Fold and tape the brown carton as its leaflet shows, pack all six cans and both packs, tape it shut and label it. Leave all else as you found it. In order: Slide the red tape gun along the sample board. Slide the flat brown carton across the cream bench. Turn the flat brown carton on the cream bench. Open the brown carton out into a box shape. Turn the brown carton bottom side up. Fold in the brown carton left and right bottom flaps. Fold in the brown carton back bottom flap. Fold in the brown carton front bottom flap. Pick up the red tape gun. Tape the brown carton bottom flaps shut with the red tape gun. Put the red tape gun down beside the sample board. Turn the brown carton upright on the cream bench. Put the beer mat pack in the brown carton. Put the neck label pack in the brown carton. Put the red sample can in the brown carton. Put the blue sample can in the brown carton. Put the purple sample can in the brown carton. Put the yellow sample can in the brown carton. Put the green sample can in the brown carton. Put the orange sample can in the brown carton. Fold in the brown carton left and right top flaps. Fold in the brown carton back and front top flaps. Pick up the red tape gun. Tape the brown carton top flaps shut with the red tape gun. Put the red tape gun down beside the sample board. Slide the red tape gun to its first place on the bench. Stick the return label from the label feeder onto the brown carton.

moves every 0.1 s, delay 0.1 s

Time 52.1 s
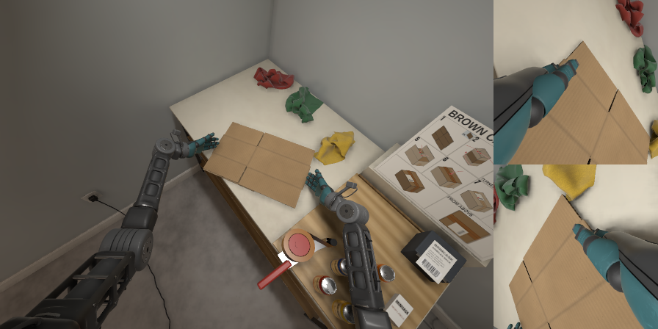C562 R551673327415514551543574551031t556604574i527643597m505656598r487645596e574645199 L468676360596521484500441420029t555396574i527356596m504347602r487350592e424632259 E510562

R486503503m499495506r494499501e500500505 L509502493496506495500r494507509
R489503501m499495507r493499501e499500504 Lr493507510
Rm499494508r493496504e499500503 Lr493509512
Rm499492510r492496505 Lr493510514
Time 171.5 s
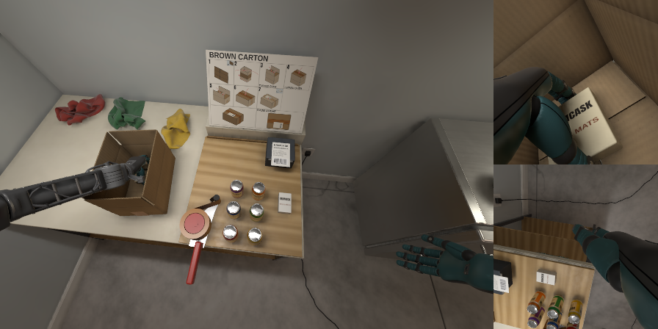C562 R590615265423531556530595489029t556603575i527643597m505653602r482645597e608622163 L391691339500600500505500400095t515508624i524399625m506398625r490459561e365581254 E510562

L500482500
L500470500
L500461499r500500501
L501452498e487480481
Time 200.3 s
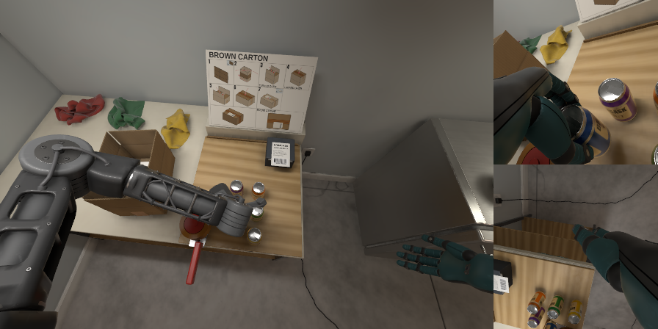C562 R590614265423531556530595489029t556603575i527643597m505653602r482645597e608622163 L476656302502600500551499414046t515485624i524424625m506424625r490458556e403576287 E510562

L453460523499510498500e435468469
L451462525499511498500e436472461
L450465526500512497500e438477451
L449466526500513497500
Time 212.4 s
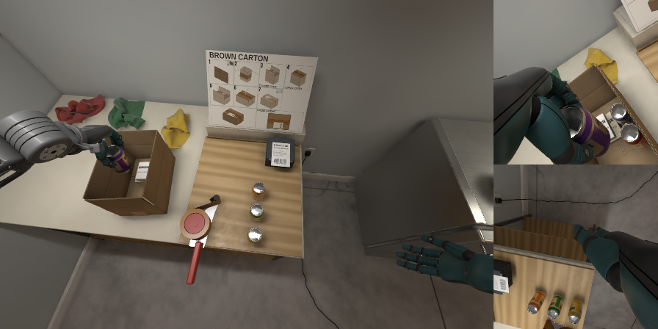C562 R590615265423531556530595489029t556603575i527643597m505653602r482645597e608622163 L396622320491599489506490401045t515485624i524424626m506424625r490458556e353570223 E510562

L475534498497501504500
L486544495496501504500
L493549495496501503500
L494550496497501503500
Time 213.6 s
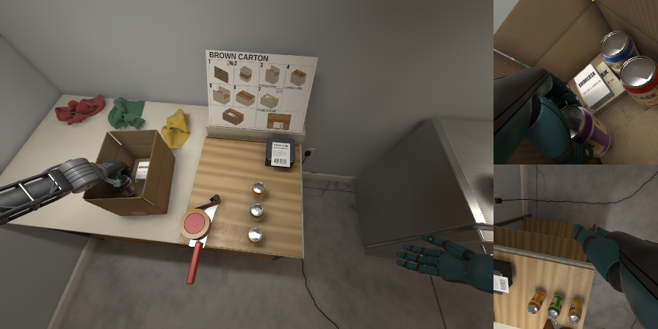C562 R590615265423531556530595489029t556603575i527643597m505653602r482645597e608622163 L383672318484597482506482402045t515485624i524424626m506424625r490458556e356570236 E510562

L495512515t502478496m500511498r500499500e507504516
L495507520e507506516
L495505521e507504517
L496505519e507504515
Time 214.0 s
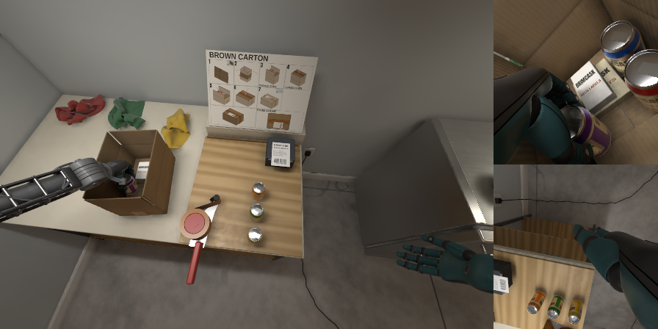C562 R590615265423531556530595489029t556603575i527643597m505653602r482645597e608622163 L381676324484597482506482402045t515485625i524424626m506424626r490457556e358572243 E510562

L497504514e505502511
L498505508t502477495i498513497
L499503504
hold
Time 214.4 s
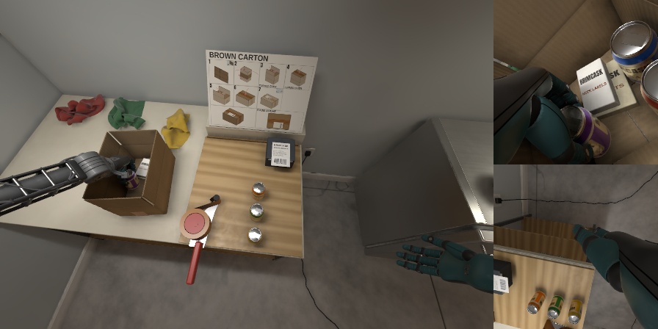C562 R590615265423531556530595489029t556603575i527643597m505653602r482645597e608622163 L380678329484597482506483402045t515485624i524425626m506424626r490457556e360573247 E510562

hold
Lt501483497i499509498m500507498
L500501500t500494500i500503500m500503500
Lt500501500i500499500m500499500
Lt500503500i500497500m500497500
Lt500504500i500495500m500494500
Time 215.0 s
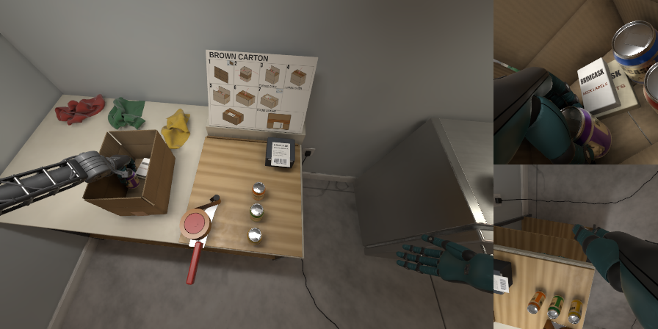C562 R590615265423531556530595489029t556603575i527643597m505653602r482645597e608622163 L380678330484597482506483402050t515488624i524424625m506423626r490457556e360573247 E510562

Lt500507500i500490500m500489499r500502504
Lt500505500i500492500m500492499r500503506
Lm500496499r500502508
L500498500
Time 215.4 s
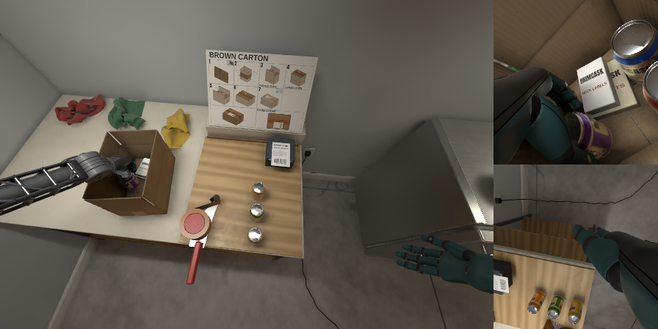C562 R590615265423531556530595489029t556603575i527643597m505653602r482645597e608622163 L380678329484597482506483402065t515494624i524414625m506414625r490460563e360573247 E510562

L500491500t500499500m500501500r500500504
L500482500
L501471500
L504462500r500500501
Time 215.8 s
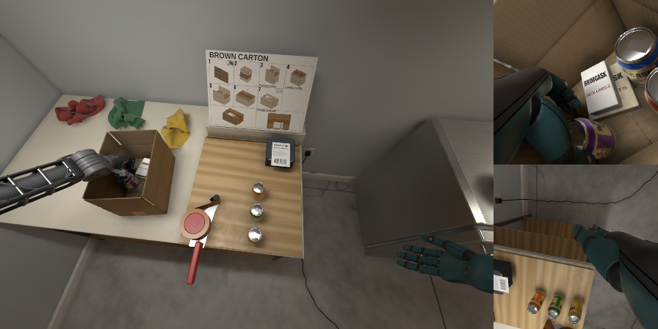C562 R590615265423531556530595489029t556603575i527643597m505653602r482645597e608622163 L380670329484597482506483402064t515494624i524414625m506415625r490460565e359571244 E510562

L507453500t500498500
L510447499t500504500i500494500m500494500
L515445497500499500500
L521447493501498500500
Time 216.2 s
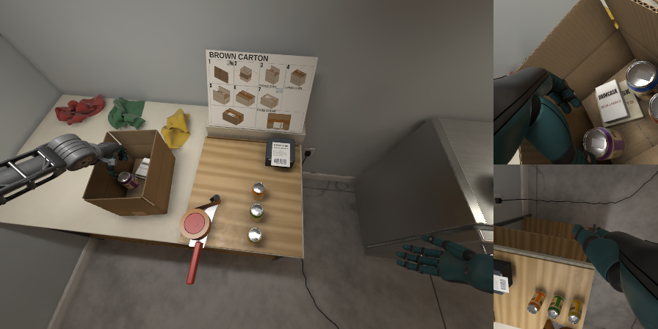C562 R590615265423531556530595489029t556603575i527643597m505653602r482645597e608622163 L385648328484597483507483402072t515497624i524409626m506409625r490460566e356569236 E510562

L531455488501496499500
L541464482502495498500
L550476477502494498500
L555484474502494499500
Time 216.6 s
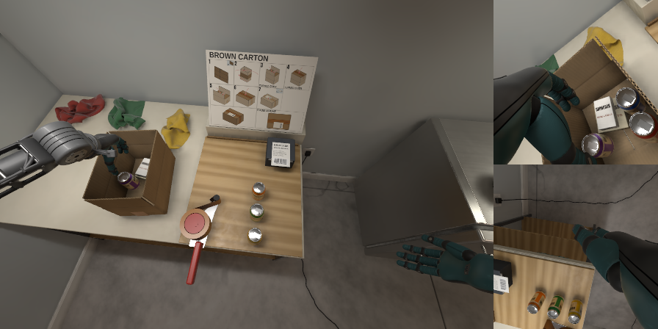C562 R590615265423531556530595489029t556603575i527643597m505653602r482645597e608622163 L402635321487598485514487402073t515497624i524409625m506409625r490460566e355568233 E510562

L558492473502494499500
L558496473502494498500e508496526
L558501473502494498500e512495533
L558503473502494498500e517495540
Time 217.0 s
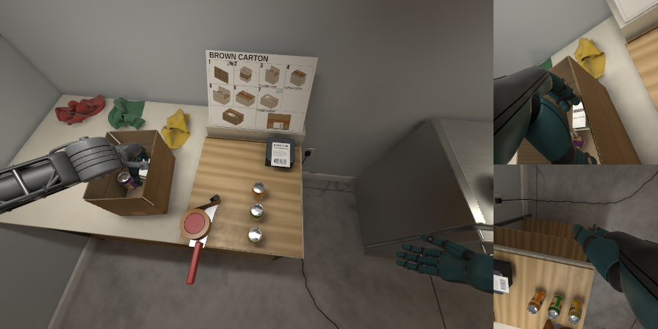C562 R590615265423531556530595489029t556603575i527643597m505653602r482645597e608622162 L426635310490599488522490403073t515497624i524409625m506409625r490460566e358567243 E510562

L559507473502495498500e523499546
L558508473502495498500e531500551
L558510472502494498500e539501554
L558511472502494499500
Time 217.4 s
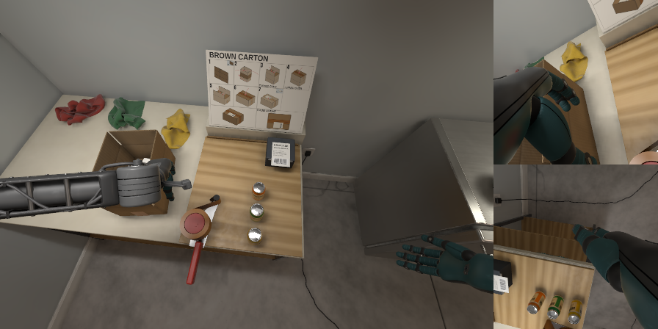C562 R590615265423531556530595489029t556603575i527643597m505653602r482645597e608622163 L450637299493599490529493405073t515497624i524409625m506409625r490460566e370566263 E510562

L558513473502494499500
L558513473503495498500e562514548
L557515473503495498500e566519541
L557516473502494498500e569522534
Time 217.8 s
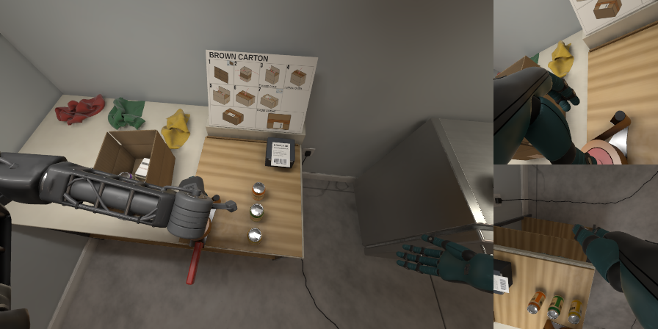C562 R590615265423531556530595489029t556603575i527643597m505653602r482645597e608622163 L473643289496600494536496407073t515497624i524409625m506409625r490460566e394572283 E510562

L557518473502494498500e576518527
L556520474503494498500e578515519
L553523475503495498500e575516510
L549526476502494498500e570514503
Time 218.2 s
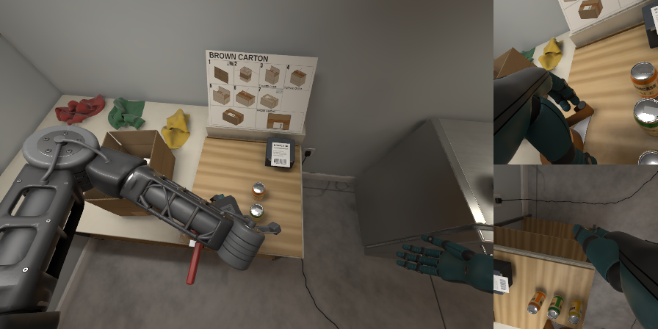C562 R590615265423531556531595489029t556603575i527643597m505653602r482645597e608622163 L493650280498600497543498410073t515497624i524409625m506409625r490460566e425579292 E510562

L540527480502495498500e556514498
L530525486502496498500
L515516492501497499500
L505506497
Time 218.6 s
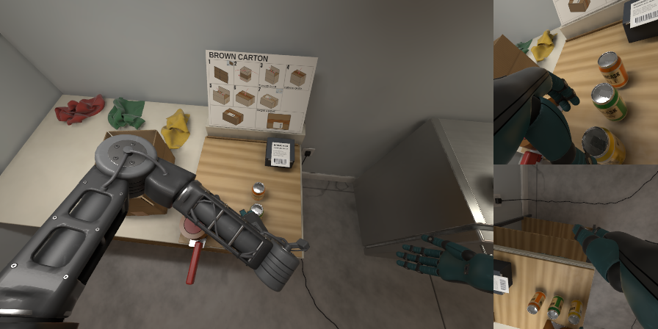C562 R590615265423531556530595489029t556603575i527643597m505653602r482645597e608622163 L506660273500600500549500413073t515497624i524409625m506409625r490460566e442585291 E510562

hold
hold
L500506499
L500512498
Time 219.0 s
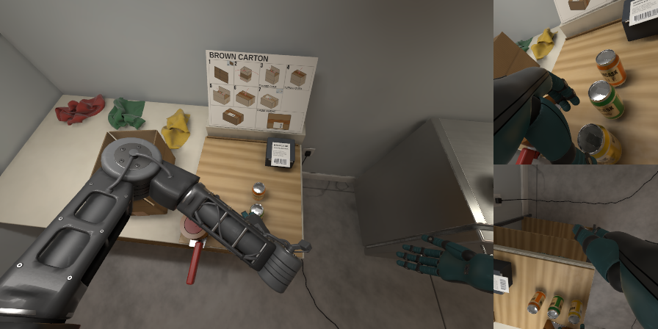C562 R590615265423531556530595489029t556603575i527643597m505653602r482645597e608622163 L506662273500600500549500413073t515497624i524409625m506409625r490460566e443586290 E510562

L499518498
L499520499
L500520499
L500519499e504507497
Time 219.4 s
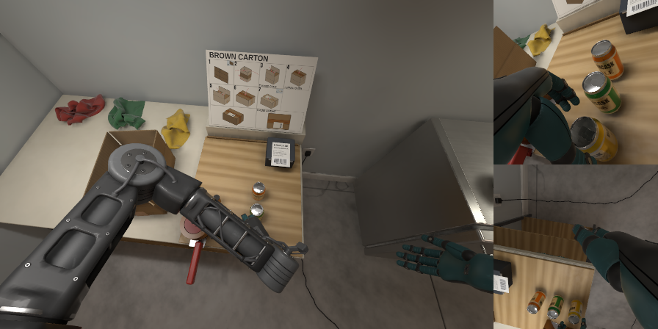C562 R590615265423531556530595489029t556603575i527643597m505653602r482645597e608622163 L506669273500600499549500413073t515497624i524409625m506409625r490460566e444590289 E510562

L500517499
L500515500
L499514500
L500511500
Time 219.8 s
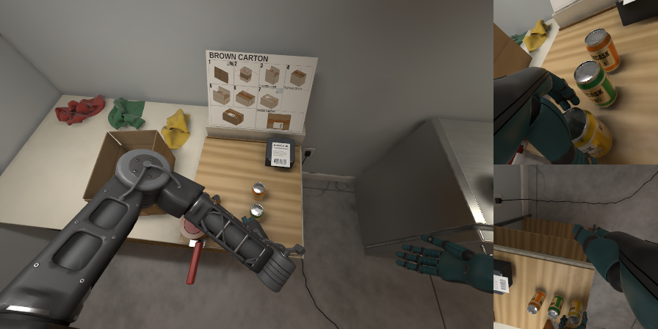C562 R590615265423531556530595489029t556603575i527643597m505653602r482645597e608622163 L506675273500600499549500413073t515497624i524409625m506409625r490460566e445593288 E510562

hold
L500502500
hold
Lt500488500i500512500m500512500
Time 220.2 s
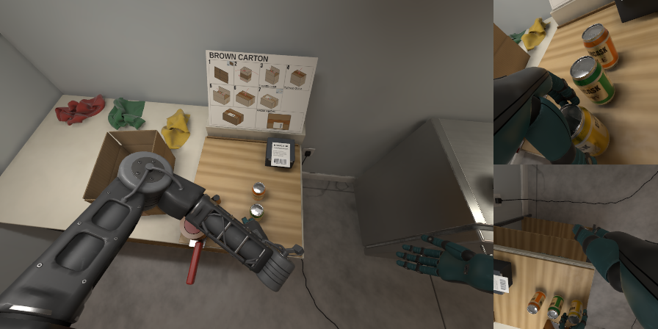C562 R590615265423531556530595489029t556603575i527643597m505653602r482645597e608622163 L506677273500600500549500413073t515497624i524409625m506409625r490460566e445594288 E510562

hold
Lt500488500i500511500m500512500
Lt500490500i500506500m500506500
Lt501497500i499502500m500502500r500500499
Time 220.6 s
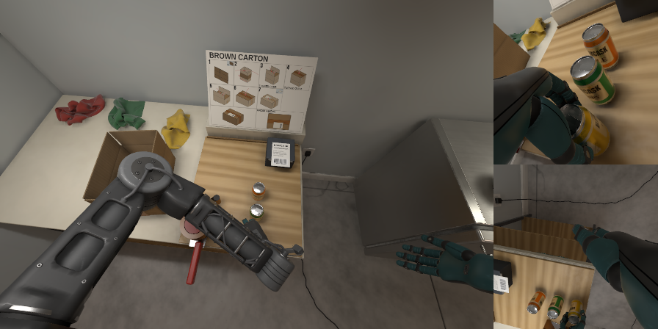C562 R590615265423531556530595489029t556603575i527643597m505653602r482645597e608622162 L506677273500600500549500413049t515485625i524421626m506421626r490460566e445594288 E510562

Lt501490498i499505499m500505498r500500497
Lt502482497i499509499m500509498
Lt501481497m500509498r500500497
Lt501479496i499512498m500512497r500500497
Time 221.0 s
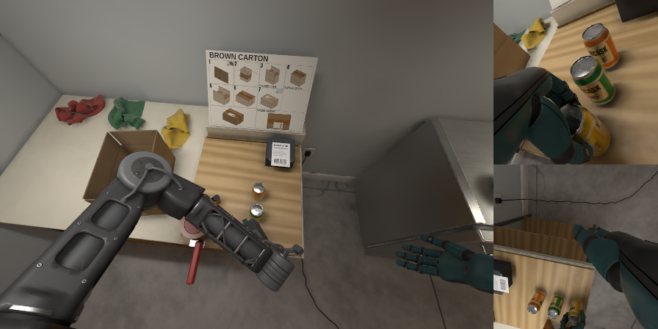C562 R590615265423531556530595489029t556603575i527643597m505653602r482645597e608622163 L506677273500600500549499413046t515483624i524422625m506422625r490460563e445594288 E510562

Lt501479496i499513498m500513497
Lr500500497
Lr500499497
hold
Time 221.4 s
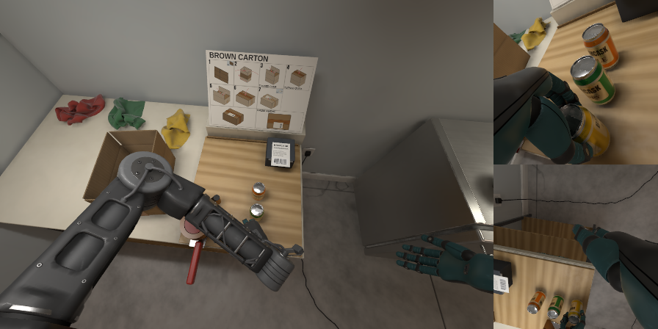C562 R590615265423531556530595489029t556603575i527643597m505653602r482645597e608622163 L506677273500600500549500413046t515484624i524423625m506423625r490459559e445594288 E510562

L497492501r500499497
L492477504500501500500
L483463511e478473511
L473454517500502500500t501478495i498511498r500499499e465463513
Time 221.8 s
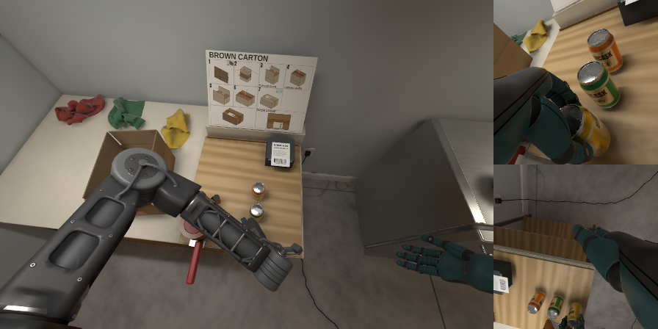C562 R590615265423531556530595489029t556603575i527643597m505653602r482645597e608622163 L503669274500600500548499412046t515484624i524423625m506423625r490459557e440589290 E510562

L463454522499504500500e451459510
L456457524498506500500
L452462526497507500500
L450465527497507500500
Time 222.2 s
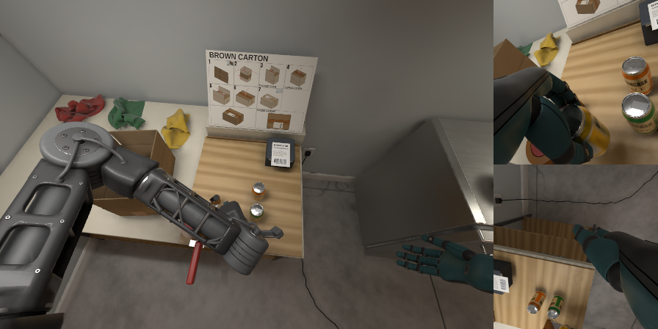C562 R590615265423531556530595489029t556603575i527643597m505653602r482645597e608622163 L484650285501600497540497409046t515484624i524423625m506423625r490458556e416572291 E510562

L448468527497508500500e424465475
L446470527497509499500e422467463
L445471527497509499500
L444473526497508500500
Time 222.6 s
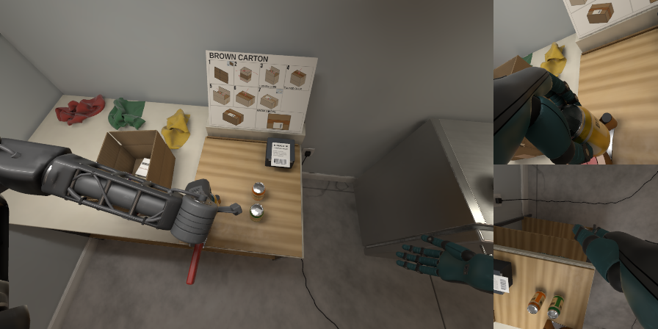C562 R590615265423531556530595489029t556603575i527643597m505653602r482645597e608622162 L462637295502600492529492405046t515484624i524423625m506423625r490458556e385560277 E510562

L443474525497508500500
L442476524497509499500
L441477522498509499500
L440479521498508500500
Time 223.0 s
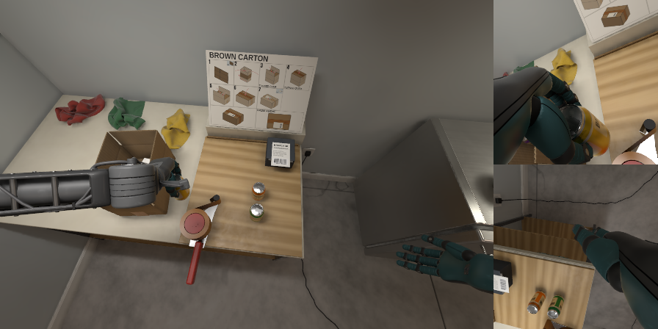C562 R590615265423531556530595489029t556603575i527643597m505653602r482645597e608622163 L438628304502599488517488402046t515484624i524423625m506423625r490458556e361562250 E510562

L439482521498507500500
L437485521498507500500
L436488519499506500500
L437492518499505500500e494516464
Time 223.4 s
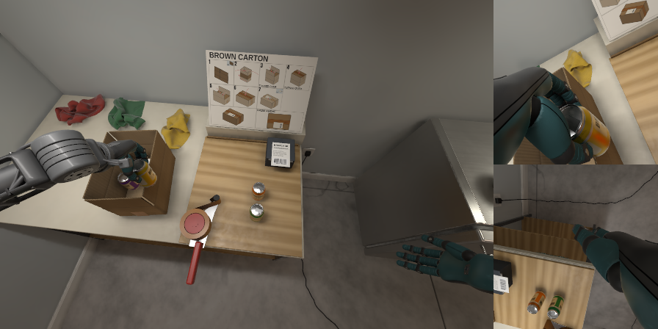C562 R590615265423531556530595489029t556603575i527643597m505653602r482645597e608622163 L412622312501599486508486401046t515484624i524423625m506423625r490458556e354568228 E510562

L444501515498504500500
L455511511497502500500
L469525505496501501500
L484538499495501501500
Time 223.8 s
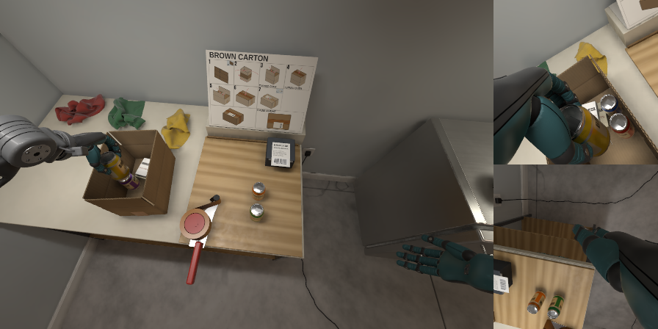C562 R590615265423531556530595489029t556603575i527643597m505653602r482645597e608622163 L397627315501598482505482402046t515484624i524423625m506423625r490458556e353572221 E510562

L495546495495500500500
L499549493495500500500
L499549495497500500500
L500549497498500500500
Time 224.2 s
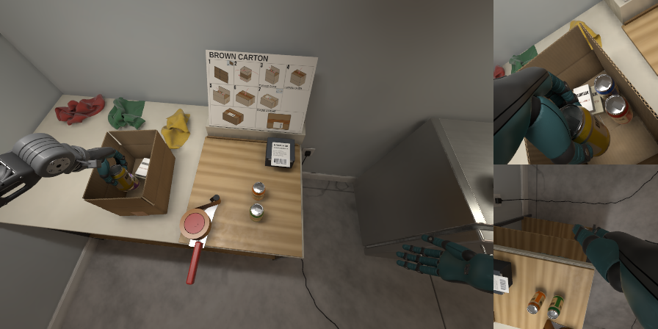C562 R590615265423531556530595489029t556603575i527643597m505653602r482645597e608622163 L395646313501597475505475403046t515484624i524423625m506423625r490458556e353571224 E510562

L500547498t500478496i499511499m500511498r500499500
L500544499
L500539500
L500533501
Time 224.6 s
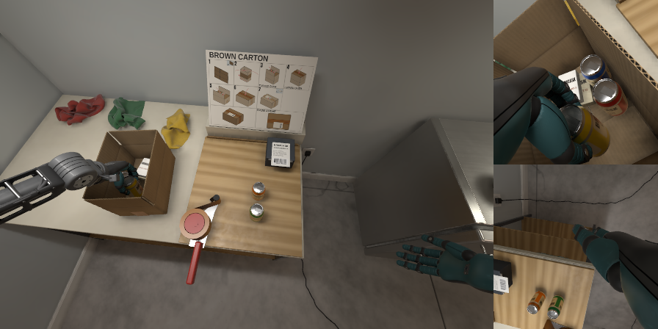C562 R590615265423531556530595489029t556603575i527643597m505653602r482645597e608622163 L395666313501597474505474404046t514484624i524423626m506422626r490457556e354570232 E510562

L500527503
L500522507
L500516512
L499510518e508505517
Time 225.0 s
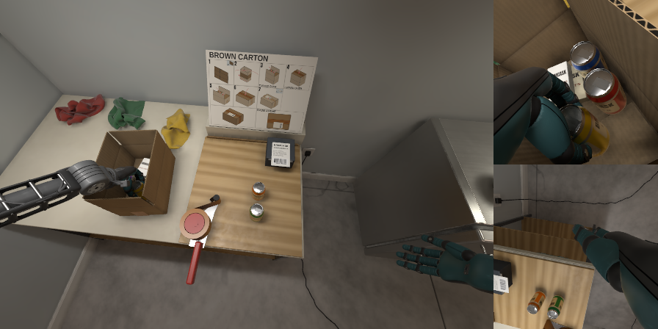C562 R590615265423531556530595489029t556603575i527643597m505653602r482645597e608622163 L395675316501597474505474404046t514484624i524423626m506422626r490457556e357570239 E510562

L499505522501500500500e507504517
L499503524
L499501525502500500500
L499502523
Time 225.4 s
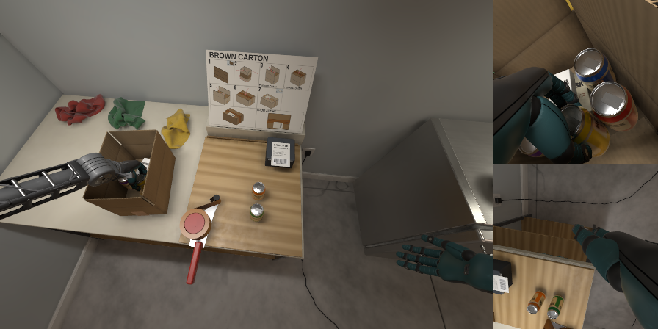C562 R590615265423531556530595489029t556603575i527643597m505653602r482645597e608622163 L395676325501597475505475403046t514484624i524423626m506422626r490457556e360572247 E510562

L499504517
L500505511t503478496i499511498
L500505506
hold
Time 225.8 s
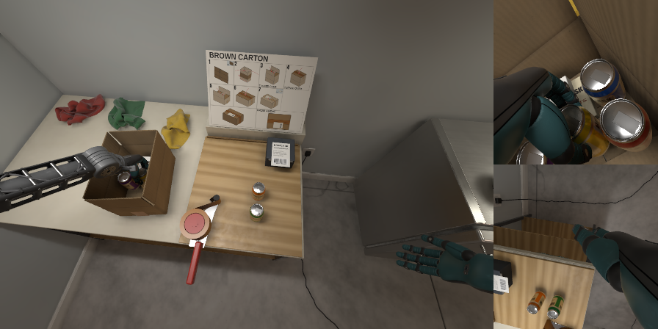C562 R590615265423531556530595489029t556603575i527643597m505653602r482645597e608622163 L395678330501597476505476403046t515485624i524424625m506424625r490457556e362572251 E510562

hold
hold
L500499500
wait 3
L500501500t500486498i499506499m500506498
Lt500498500i500501500m500501500
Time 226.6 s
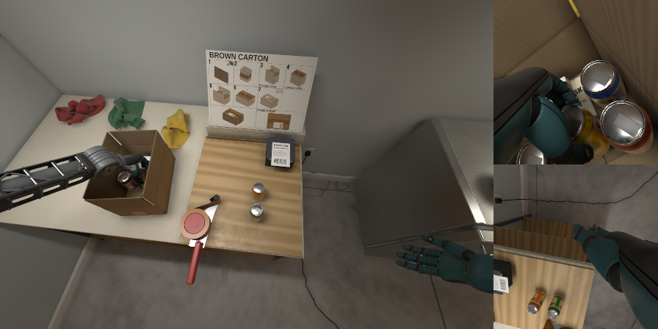C562 R590615265423531556530595489029t556603575i527643597m505653602r482645597e608622163 L395678330501597476505476403046t515485624i524424625m506424625r490457556e362573251 E510562

Lt500502500i500498500m500498500
L500500500t500503500i500496500m500496500
Lt500506500i500491500m500491501r500501501
Lt500506500m500489501r500501505
